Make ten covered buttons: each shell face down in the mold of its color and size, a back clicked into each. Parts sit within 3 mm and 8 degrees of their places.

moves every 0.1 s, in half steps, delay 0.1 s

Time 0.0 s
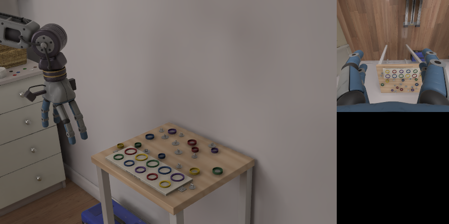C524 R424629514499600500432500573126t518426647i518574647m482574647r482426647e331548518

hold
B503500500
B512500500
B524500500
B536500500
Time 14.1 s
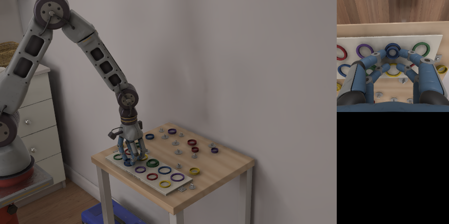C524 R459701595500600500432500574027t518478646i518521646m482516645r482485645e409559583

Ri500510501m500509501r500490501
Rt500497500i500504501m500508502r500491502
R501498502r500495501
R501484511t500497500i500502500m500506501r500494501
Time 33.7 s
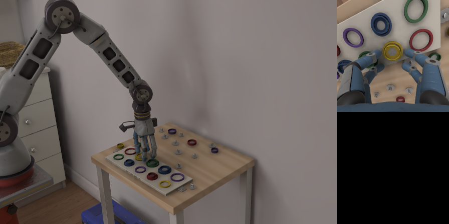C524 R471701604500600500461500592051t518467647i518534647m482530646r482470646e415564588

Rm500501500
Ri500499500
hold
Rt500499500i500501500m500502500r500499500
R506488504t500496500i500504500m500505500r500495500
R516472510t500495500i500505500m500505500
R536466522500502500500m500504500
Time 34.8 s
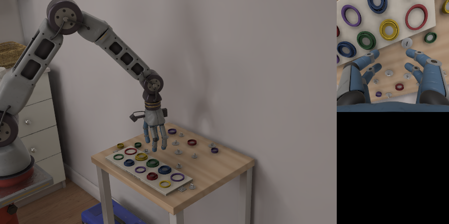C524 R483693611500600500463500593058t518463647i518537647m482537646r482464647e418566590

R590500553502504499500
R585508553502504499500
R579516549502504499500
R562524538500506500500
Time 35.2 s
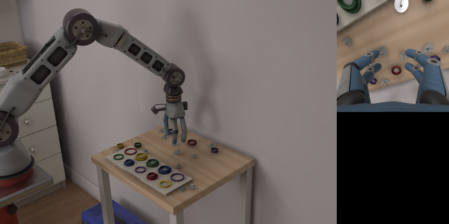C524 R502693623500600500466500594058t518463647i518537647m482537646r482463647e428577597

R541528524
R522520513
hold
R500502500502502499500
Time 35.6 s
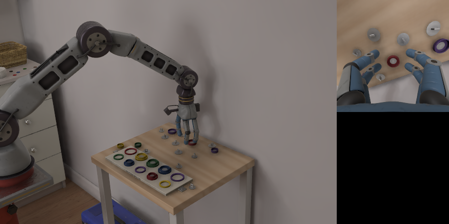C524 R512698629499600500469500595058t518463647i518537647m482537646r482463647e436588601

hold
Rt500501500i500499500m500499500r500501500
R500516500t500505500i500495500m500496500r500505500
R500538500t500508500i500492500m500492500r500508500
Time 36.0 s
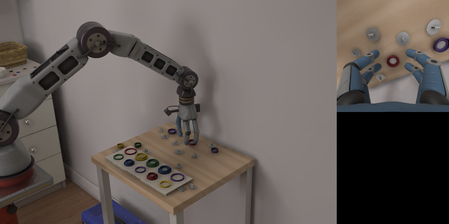C524 R512699629500600500470499595058t518463647i518537647m482537646r482463647e436588600

R500534500t500510500i500490500m500490500r500511500
R500512500t500511500i500489500m500489500r500511500
Rt500504499i500495499m500495499r500505499
Rt500501500i500499500m500500501r500501500
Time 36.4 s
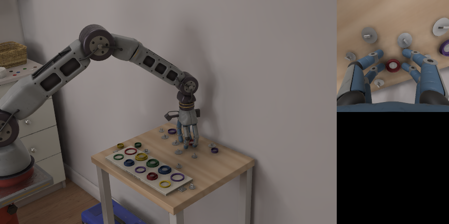C524 R512704629500600500470499595037t518474647i518527647m482527646r482474647e438591601

Rt500502500i500498500m500501500r500501500
Rt500502500m500497500r500503500
Rt500504499i500494499m500493498r500507498
Rt500503499m500493498
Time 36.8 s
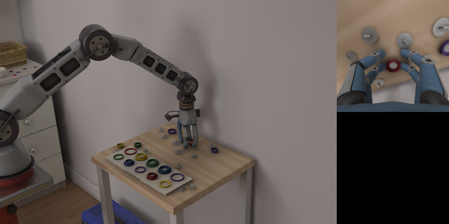C524 R512704629500600500470499595031t518477646i518524646m482526647r482475647e438591601

R493488499t500503499i500495498m500493498r500507498
R482472496i500497499
R461462489t500501500
R435462484
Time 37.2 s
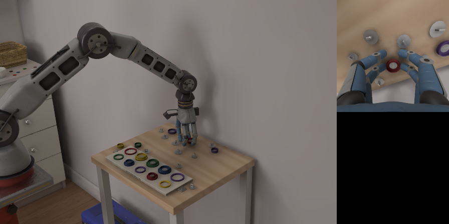C524 R510701628500600500470499595022t518480645i518518645m482525646r482476646e436588601

R415466478
R401474474
R393482471
R392490472t500497501i500504502m500497500r500502500
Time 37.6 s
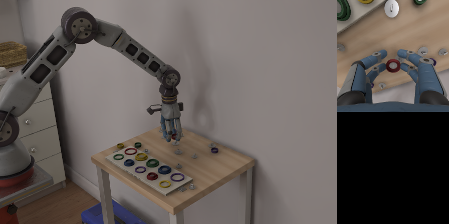C524 R493694624500600501469499595021t518481645i518518645m482525646r482476646e424573597

R393496471498500501500m500496500
R393500471t500498501
R397508474m500495500r500504500
R402514476m500494500
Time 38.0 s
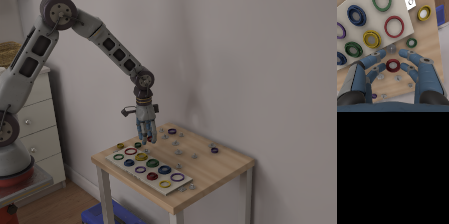C524 R469693617500600500469500595027t518478646i518521647m482525647r482475647e410561593

R423520481r500505500
R448524486m500494499r500506499
R473520491
Rm500493498r500507498
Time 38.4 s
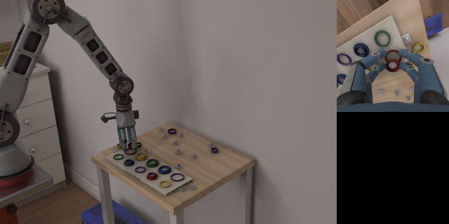C524 R453697613500600500469500595028t518478647i518521647m482524648r482475648e403557592

hold
R501500502r500508498
hold
Rm500492497r500509497
hold
Rr500509497
R501500502m500491497r500509497
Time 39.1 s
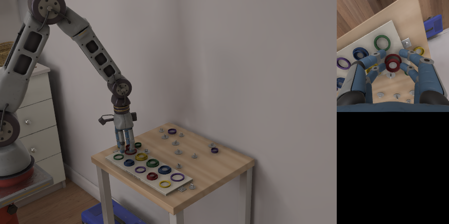C524 R451698613500600500469500595028t518478647i518521647m482524647r482476647e403557592

Rr500510497
Rm500490497
hold
R500504500
R500512500m500489497r500511497
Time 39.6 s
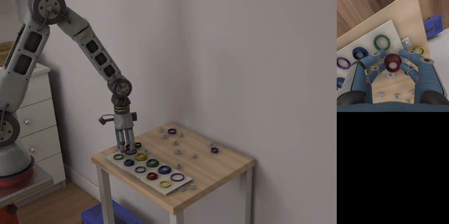C524 R451698613500600500469500595028t518478647i518521647m482524647r482476647e403557592

R500518500
hold
Rm500488497r500512497
hold
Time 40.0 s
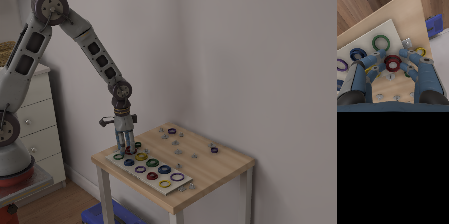C524 R451701613500600500469500595028t518478647i518521647m482524647r482476647e405558593

hold
R500502500t500497500i500504500m500490497r500509497
R500504500t500493500i500507500m500494497r500505497
Rt500491500i500510500m500499498r500501498
Rt500492500m500501498r500499498
Rt500492501m500502499r500498499
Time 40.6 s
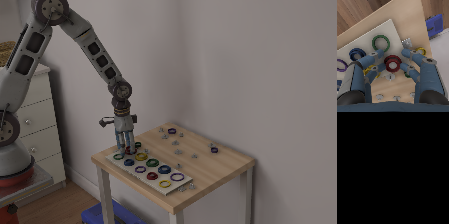C524 R451701613500600500469500595041t518472646i518529647m482525646r482475646e405558593

Rm500503500r500497500
Rt500495500m500503500r500497500
Rt500495500m500505501r500495501
hold
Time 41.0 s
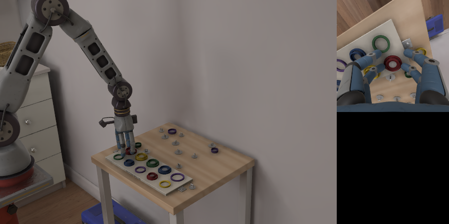C524 R451701613500600500469500595049t518467646i518532647m482528645r482472645e405558593

Rt500498501
Rm500502501r500498501
Rt500499501
Rt500500501
Rt500499500i500501500m500501500r500499500
R504488503
R509470509t500499500
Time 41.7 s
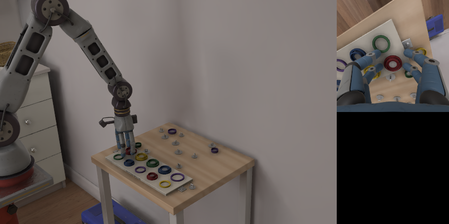C524 R451701613500600500469500595050t518466647i518532647m482532647r482468647e405558593

R523462527t500501500
R538464548
R550482562
R554502567t500501500
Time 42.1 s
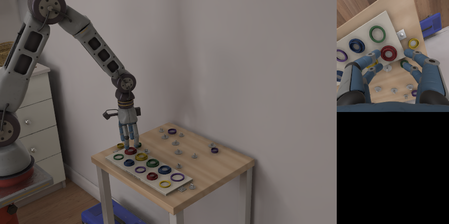C524 R456694619500600500469500595051t518466647i518533647m482533647r482467646e403557594

R545522553
R528532533
R512526514
R505510504
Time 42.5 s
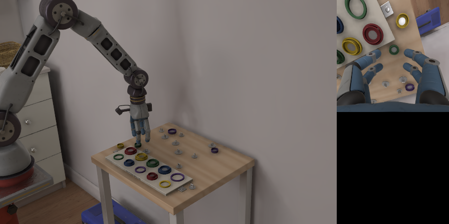C524 R466697630500600500469500595050t518467647i518533647m482533647r482467646e410564601

R500500500
hold
hold
hold
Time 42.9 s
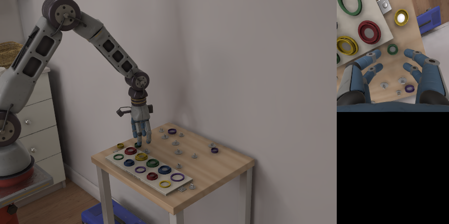C524 R466698631500600500469500595050t518467647i518533647m482533647r482467646e411565601

R500522500t500503500i500497500m500497500r500503500
R500540500t500507500i500494500m500494500r500506500
R500532500t500510500i500490500m500491500r500509500
R500510500t500511500i500489500m500489500r500511500
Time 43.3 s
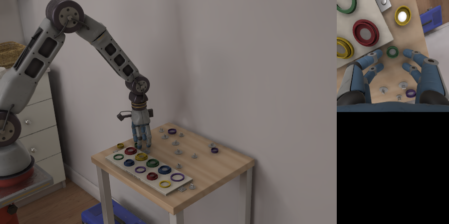C524 R466704631500600500469500595042t518472647i518529647m482529647r482471646e414567603

Rt500506500i500495500m500490500r500510500
Rt500505500i500495500m500495500r500505500
Rt500502500r500501500
Rt500505498i500492498m500495498r500504498
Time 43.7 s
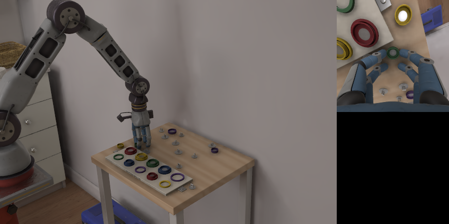C524 R466704631500600500469500595026t518480647i518522647m482519647r482480647e414567603

hold
R499498498t500506499i500492498m500495499r500505499
R497482495t500505499
R495466489500502500500m500499500
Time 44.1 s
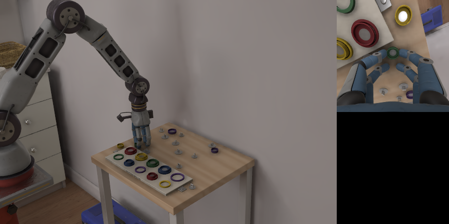C524 R466704630500600500469500595024t518481647i518521647m482515645r482485645e414567603

R487460480500516500500
R482466469500530500500
R476472461500536500500
R472478454500536500500
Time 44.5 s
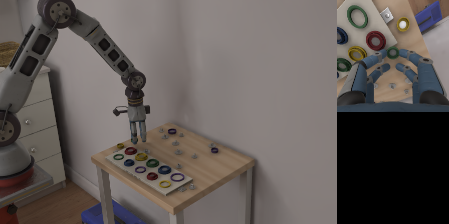C524 R463696625500600500484500599024t518481647i518521647m482514645r482486645e409562598

R469484448500536500500
R468490447500536500500
R468498447500536500500
R466502448499536503500
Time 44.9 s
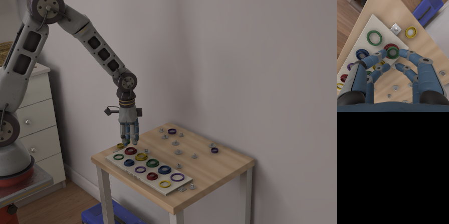C524 R456693614501600500512500599024t518481647i518521647m482514645r482486645e402556592

R470510450499538503500
R473516456500538500500
R482522469500536500500
R488522481500532500500
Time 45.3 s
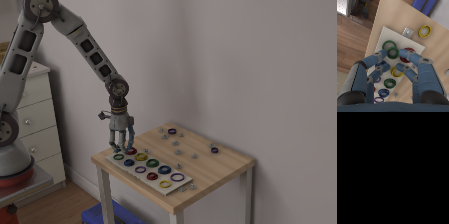C524 R449695604500600500539500592024t518481647i518521647m482514645r482486645e400554587

R495516491500520500500
hold
hold
hold
R500510500
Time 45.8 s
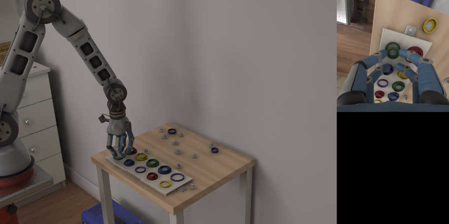C524 R449698602500600501550500587024t518481647i518521647m482514645r482486645e402555586

R500518500
R500514500
hold
hold
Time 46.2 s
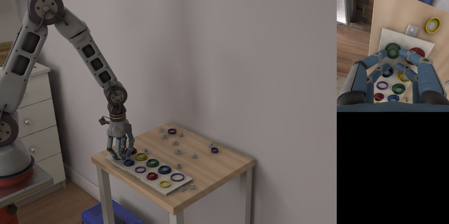C524 R449700602500600500550500587024t518481647i518521647m482514645r482486645e404556587

R500502500t500504499i500494499
R500504500t500501500i500498500
Rt500499500i500501500
Rm500501500r500499500
Rt500500499i500502500m500502500r500498500
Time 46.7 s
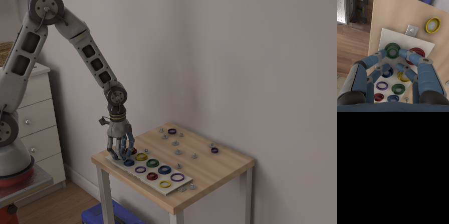C524 R449701602500600501550499587025t518479648i518520647m482514645r482486645e404556587

Rt500500499i500502500
Rt500497500i500505501m500504500r500496500
Rt500493500i500509501m500508501r500492501
Rt500493500i500512501m500510501r500490501
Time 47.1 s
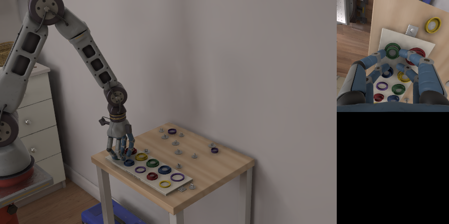C524 R449701602500600501550499587027t518478647i518521646m482516645r482484645e404556587

Rt500496500i500507500m500509501r500492501
R498498501t500501500i500499500m500504501r500496501
R496484506t500499500i500500499m500505501r500495501
R495470516500502500500t500495499i500503499m500507500r500493500
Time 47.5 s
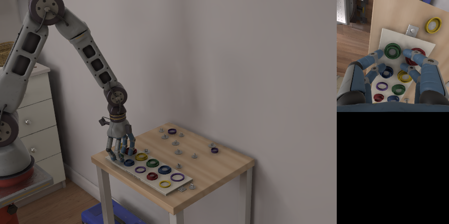C524 R449701602500600500550500587042t518472647i518530647m482526646r482474646e404556587

R491464536500508500500t500495500i500504500
R486468556500516500500m500504500
R482478574500518500500t500499500
R480488584500520500500
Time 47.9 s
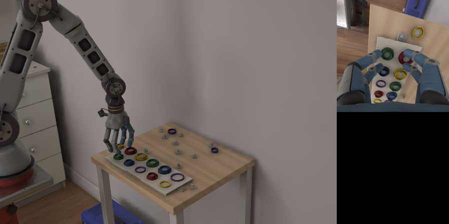C524 R446694609500600500555500583049t518468647i518532647m482532646r482468646e397553589

R477504583501520502500
R479516578501520502500
R487524558500520500500
R491530536502518499500
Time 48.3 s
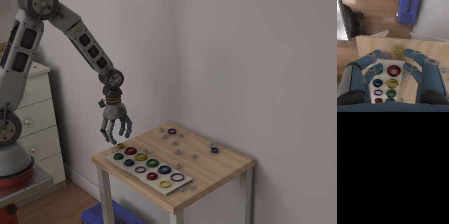C524 R442694627500600500567500574050t518467647i518533647m482533647r482468646e396555597

R497520515502512499500
R497508504
R500500500
hold
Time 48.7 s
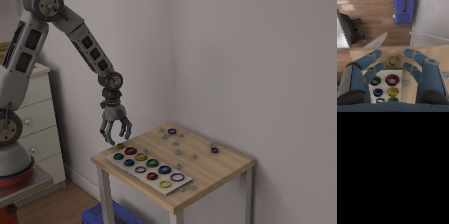C524 R441698632500600500574500568050t518467647i518533647m482533647r482467646e398557602

R502502499t500501500i500498500m500499500r500501500
R500520500t500505500i500495500m500495500r500505500
R500538500t500508500i500492500m500492500r500508500
R500532500t500510500i500489500m500489500r500510500
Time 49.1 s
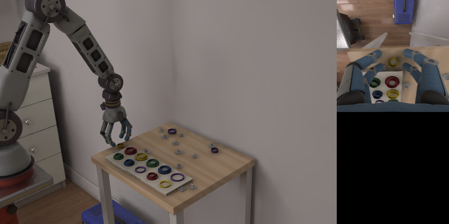C524 R441701632500600500574500568044t518470647i518530647m482530647r482470646e399558602

Rt500511500i500489500m500489500r500511500
Rt500504499i500494499m500495499r500505499
Rt500501500i500499500m500499500r500500501
Rt500502500i500498500r500499500
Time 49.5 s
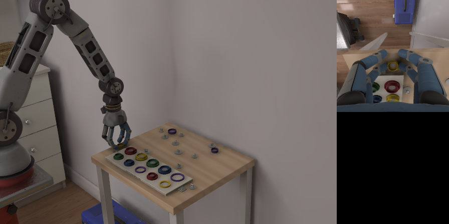C524 R441704632500600500573500568023t518480646i518519646m482521647r482479646e402560604

Rt500503500i500495499m500495499r500505499
Rt500504499i500494498m500493498r500507498
R499498498t500503499i500494498m500493498r500507498
R505486493m500493498r500507498
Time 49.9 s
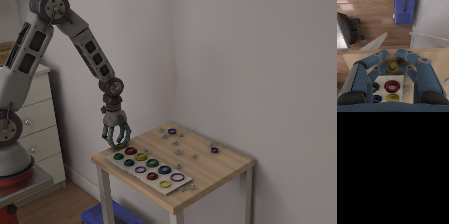C524 R441704632500600500573500568016t518483646i518515645m482520646r482479646e402560604

R511470483
R524462463
R537462441
R549470424
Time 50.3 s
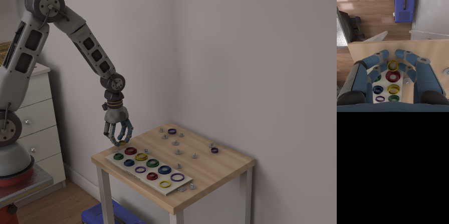C524 R445698626500600500573500568012t518485645i518512645m482520646r482480646e400557600

R555476414
R556482408
R557486406
R557490406
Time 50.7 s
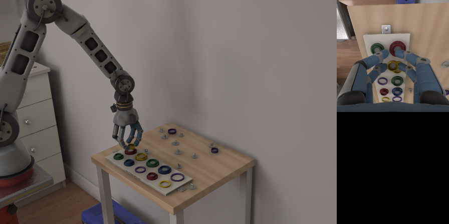C524 R456693607500600501573500568012t518485645i518512645m482520646r482480646e401555589

R557494406
R558498407
R560502406
R558504407
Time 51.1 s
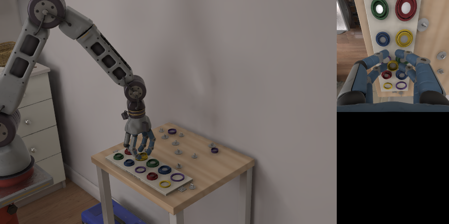C524 R469692587500600501573500568012t518485645i518512645m482520646r482480646e407557579

R558506407
R556512411
R552518417
R540524437
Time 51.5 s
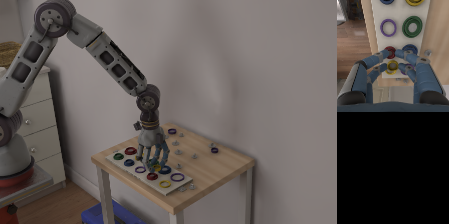C524 R482694567500600501574500568012t518485645i518512645m482520646r482480646e415562569

R527526457
R513518478
R504508494
hold
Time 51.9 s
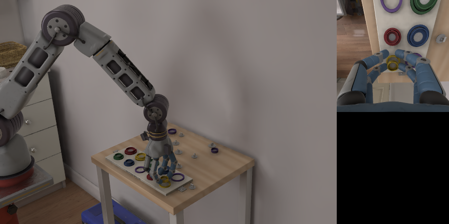C524 R487698559500600500573500568012t518485645i518512645m482520646r482480646e422567564

hold
R500510500
R501518502
R501514502
hold
